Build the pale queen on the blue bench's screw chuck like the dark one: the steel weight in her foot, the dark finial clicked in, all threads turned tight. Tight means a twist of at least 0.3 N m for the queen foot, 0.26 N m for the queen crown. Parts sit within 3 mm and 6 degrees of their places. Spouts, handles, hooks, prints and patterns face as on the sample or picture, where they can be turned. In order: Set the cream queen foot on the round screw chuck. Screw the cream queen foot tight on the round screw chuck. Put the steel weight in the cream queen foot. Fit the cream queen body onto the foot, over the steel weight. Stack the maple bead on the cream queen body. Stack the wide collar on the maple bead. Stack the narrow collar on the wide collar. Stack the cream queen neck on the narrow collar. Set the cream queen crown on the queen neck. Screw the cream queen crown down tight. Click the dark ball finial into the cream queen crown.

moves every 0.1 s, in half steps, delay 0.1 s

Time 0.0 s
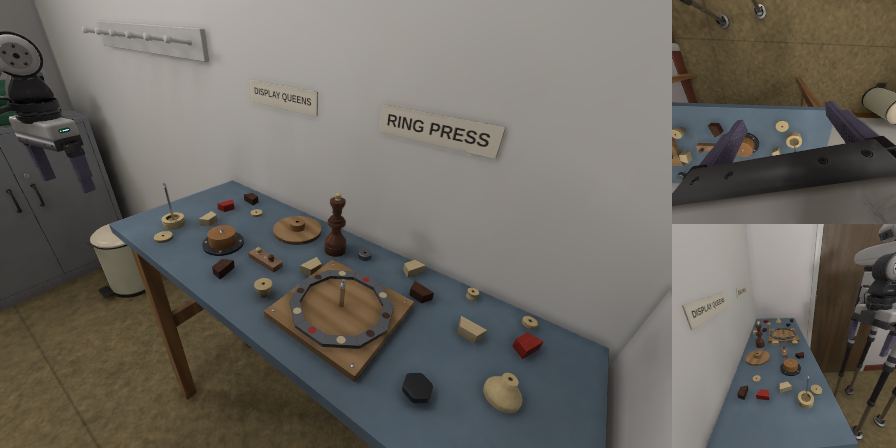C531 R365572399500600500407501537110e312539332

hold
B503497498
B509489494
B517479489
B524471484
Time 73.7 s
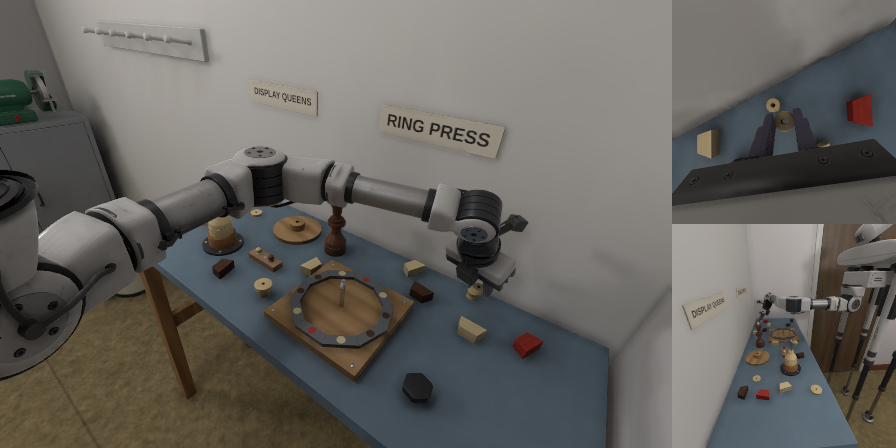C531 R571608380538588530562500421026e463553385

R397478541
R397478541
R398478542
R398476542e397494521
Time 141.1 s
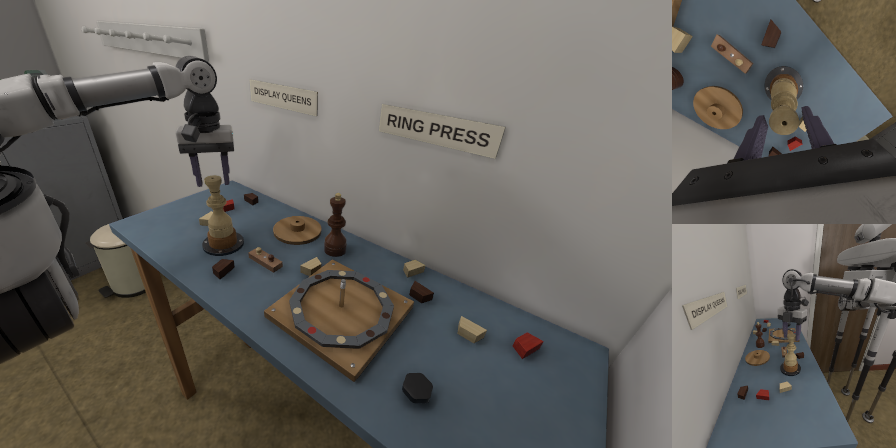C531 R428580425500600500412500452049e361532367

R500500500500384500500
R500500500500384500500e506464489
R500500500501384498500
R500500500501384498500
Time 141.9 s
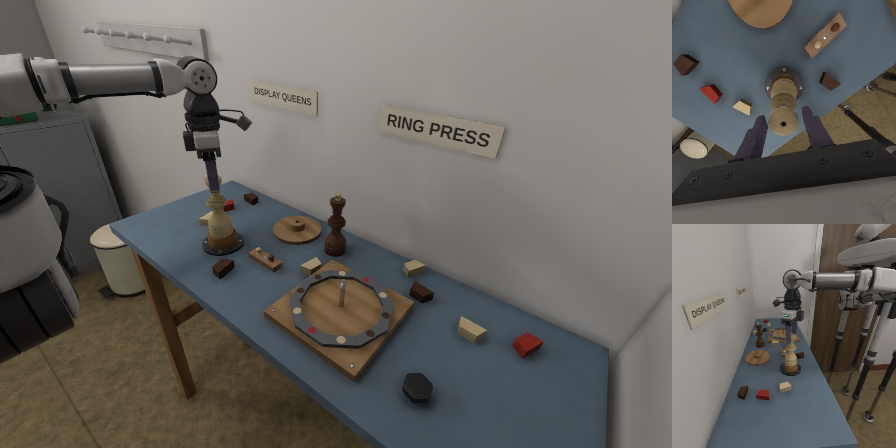C531 R428580425500600500557500418049e362523364

R500500500500384500500
R500500500500384500500e500502503
R500500500501384498500e499504502
R500502500501384498500
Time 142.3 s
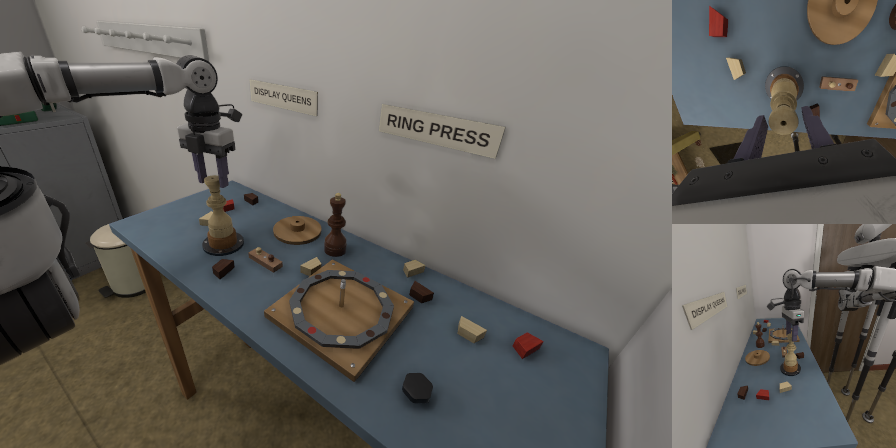C531 R428580425500600500599500487049e362524364

R499500502500384500500e500502500
R500498500500384500500
R500500500500384500500e498512503
R500500500500384500500e499506502
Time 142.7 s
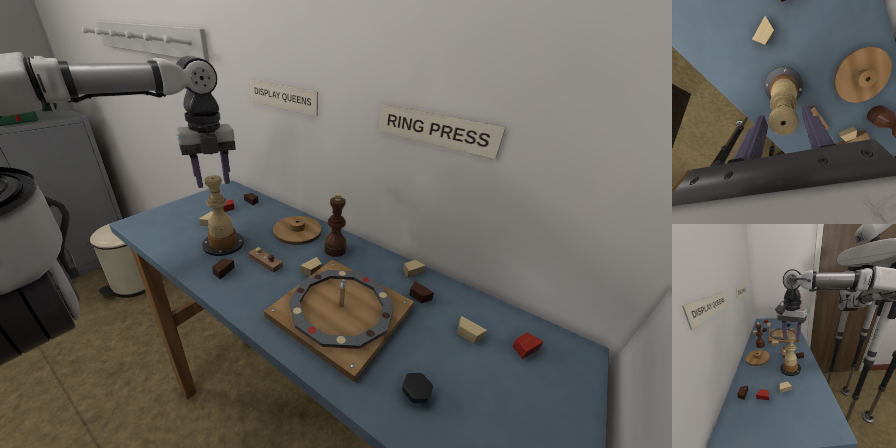C531 R428580425500600500576500565049e363523364

R500502500501384498500
R500500500501384498500e500500500
R500498500500384500500e499504502
R500500500500386500500
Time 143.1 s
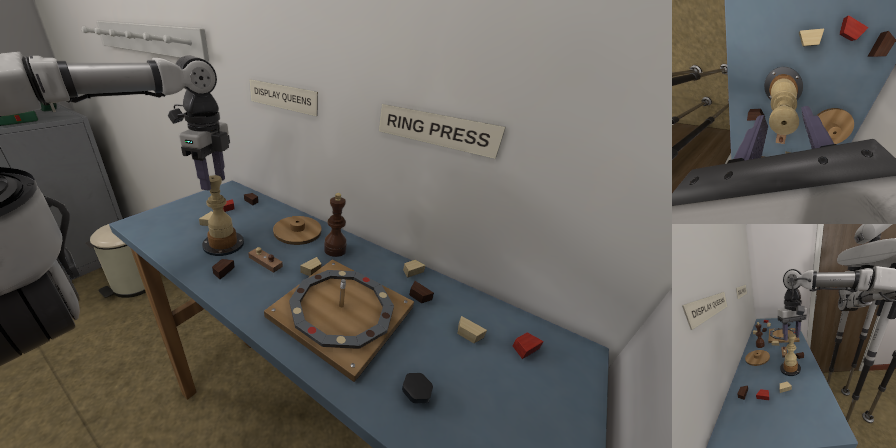C531 R428580425500600500503500600049e362524364

R500500500500410500500
R501500498500454500500
R500500500500486500500
hold
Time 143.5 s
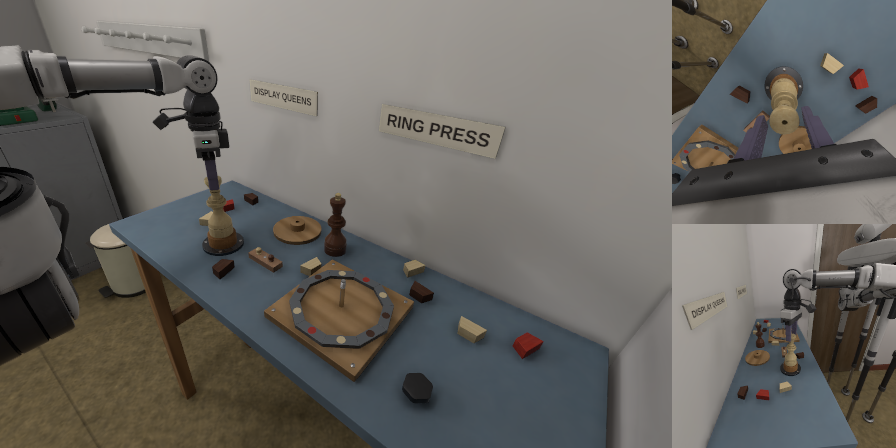C531 R428580425500600500463500593049e363520363

R500500500500500500460
R500500500500502500460
R500500500500502500460
hold
hold
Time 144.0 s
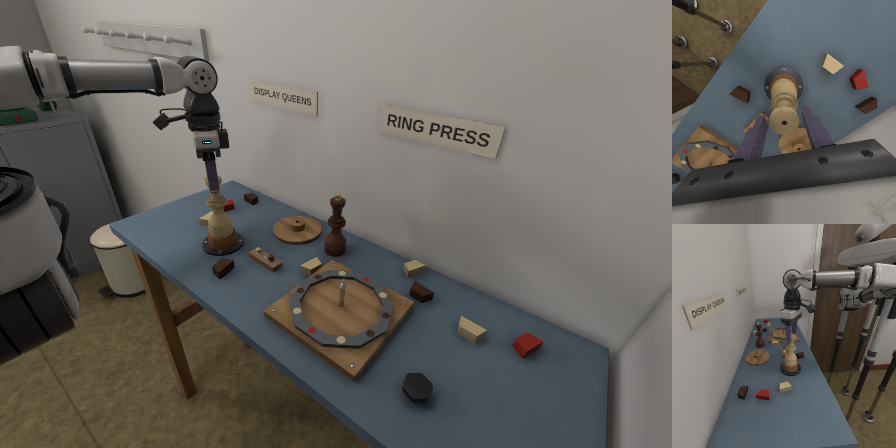C531 R428580425500600500463500593040e363520363

R500500500500500500490
R500500500500524500490
R500500500500568500490
R500500500500602500500
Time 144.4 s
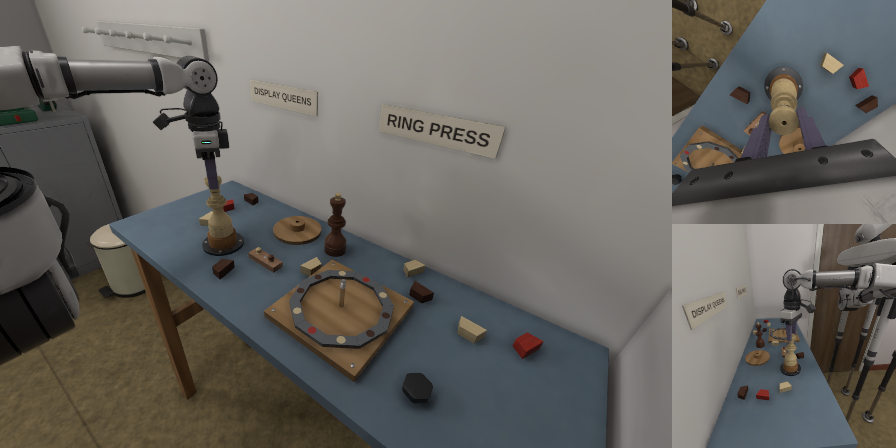C531 R428580425500600500475500597037e363522364

R500500500500614500500
R500500500500616500500e494536511
R500500500499616502500
R500500500499616502500
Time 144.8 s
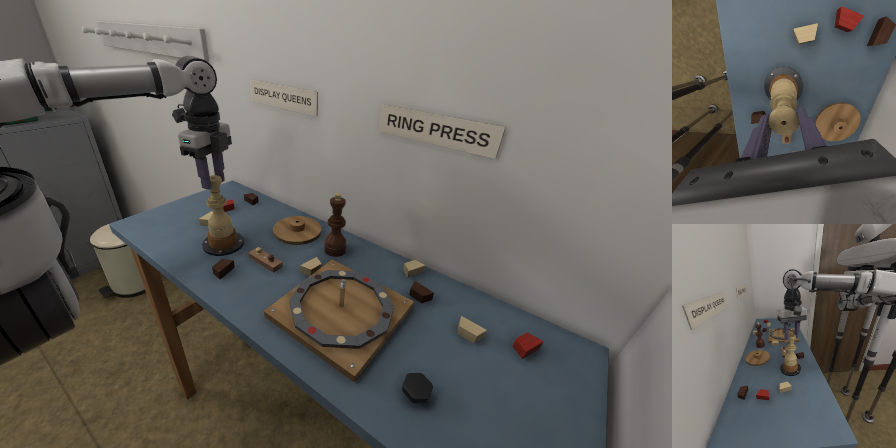C531 R428580425500600500553500585037e362529366

R500500500499616502500
R500500500499616502500
R500500500499616502500
R500500500500616503500
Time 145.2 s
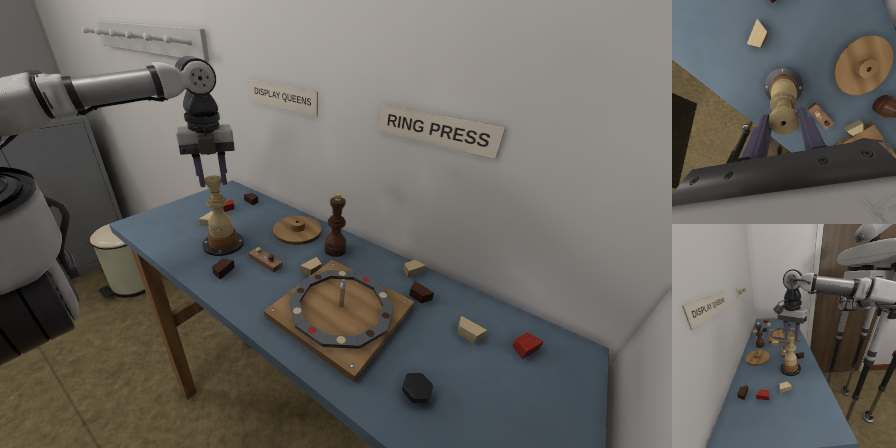C531 R428580425501600500598499517037e361534367

R500500500500616503500
R500500500500616503500e503496502
R500500500500616503500
R500500500500616503500
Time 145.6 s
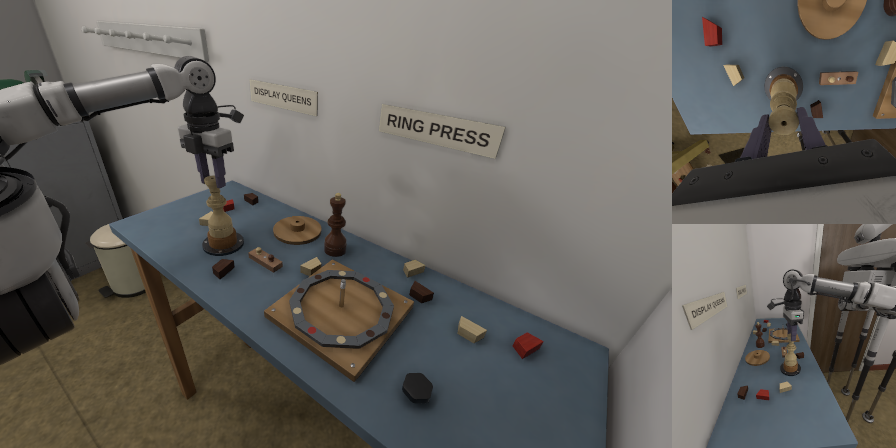C531 R428580425501600500579499439037e361536368

R500500500500616503500e501492498
R500500500502616501500e501484496
R500500500502616501500
R500500500502618501500
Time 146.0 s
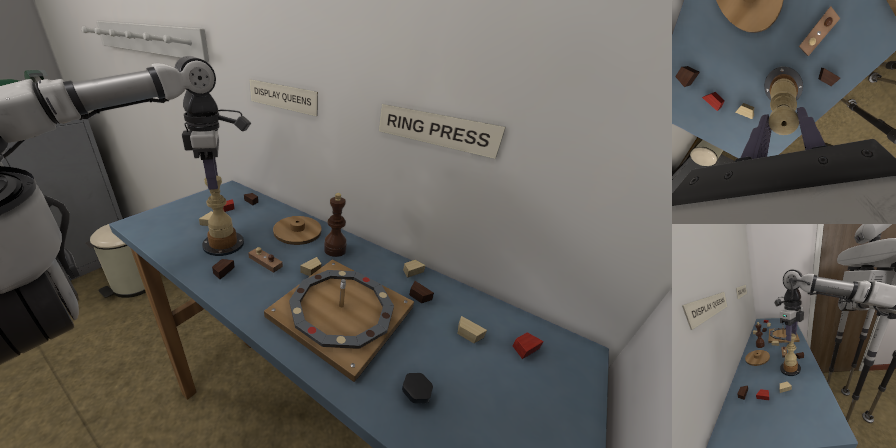C531 R428580425501600499508499400037e361536368

R500500500502618501500e500490497
R500500500502616501500
R500500500503616500500
R500500500503616500500e498502499
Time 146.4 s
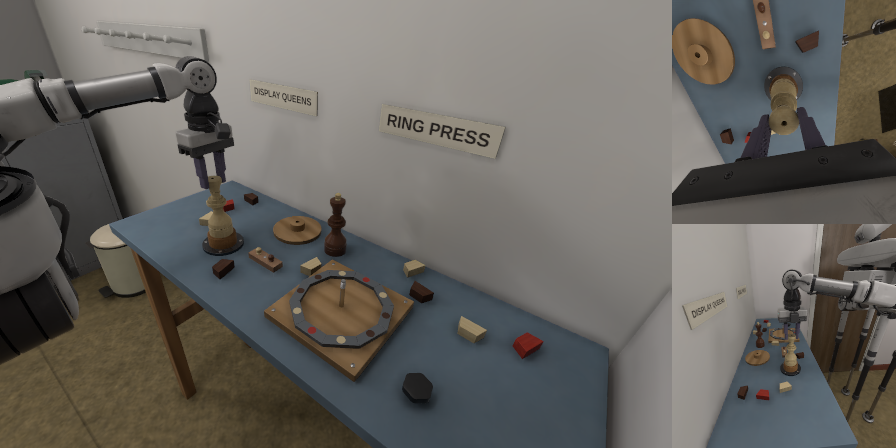C531 R428580425500600499431499428037e361537368

R500500500503616500500e498484493
R500500500501616498500
R500500500500616500500
R500500500500616500500
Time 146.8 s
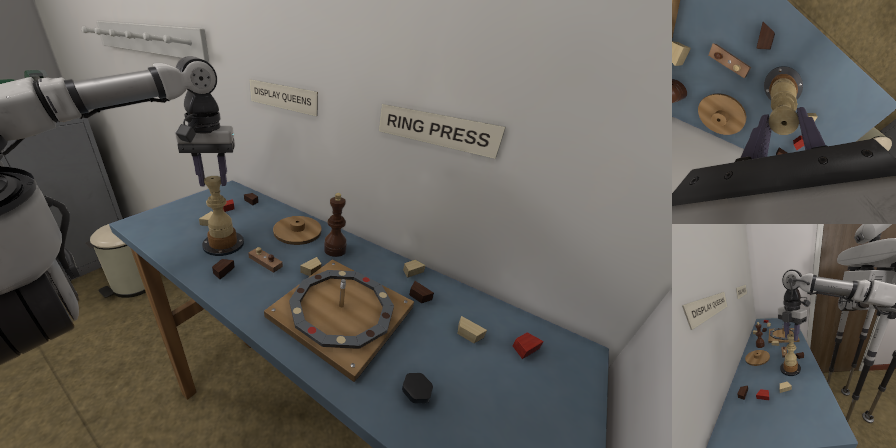C531 R428580425500600500400500503037e361536368

R500500500500616500500
R500500500500592500500
R500500500500546500500
R500500500500512500500
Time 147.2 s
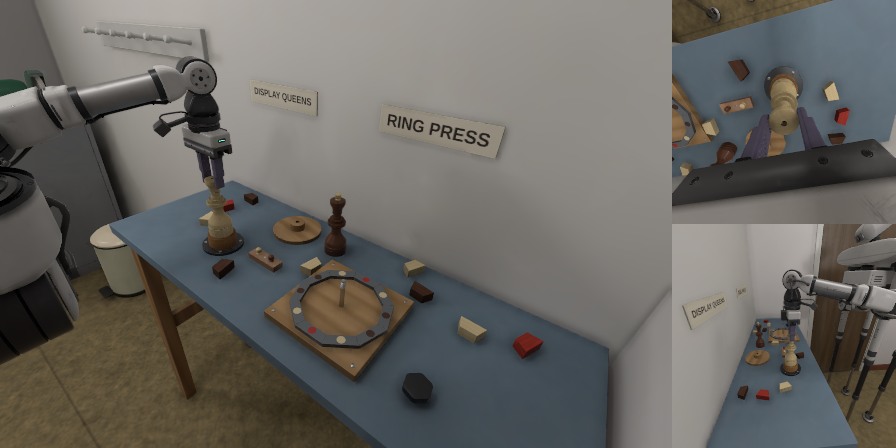C531 R428580425500600500426500567037e361540369

hold
hold
R500500500500500500512
hold
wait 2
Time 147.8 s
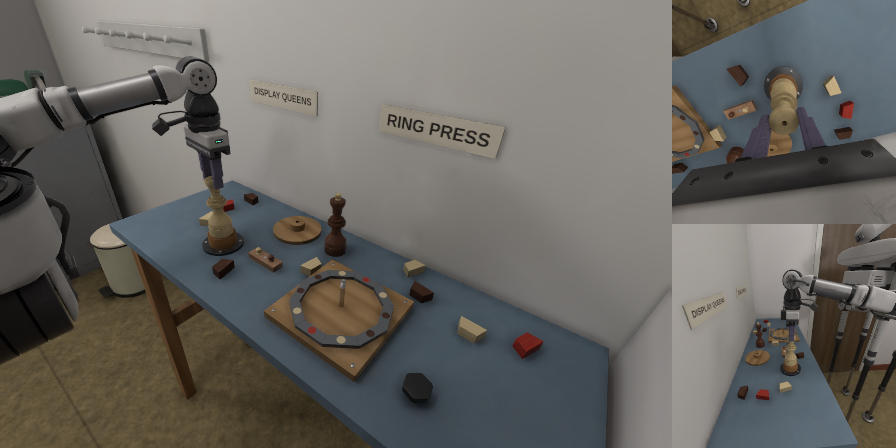C531 R428580425500600500427500568044e361540369

hold
hold
R500500500500478500500
R500500500500436500500
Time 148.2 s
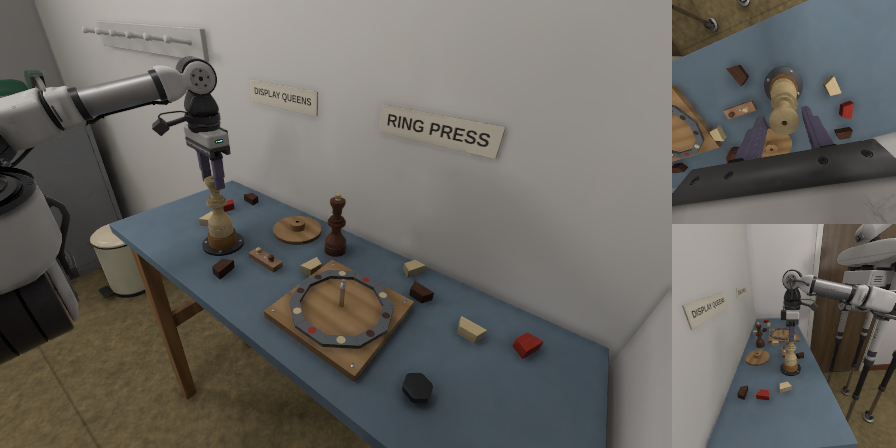C531 R428580425500600500424500564049e361540369

R500500500500404500500
R500498500501394498500
R500500500501392498500
R500500500501392498500
